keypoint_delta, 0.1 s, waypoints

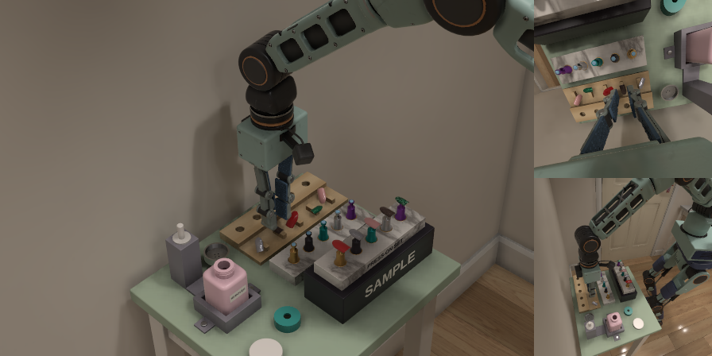R -22 934 1065, 0 100 0, -67 0 -74, 21. Base. Camera 990, -2 63 78, 100 4 0

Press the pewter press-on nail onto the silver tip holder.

R500514500 B501500500
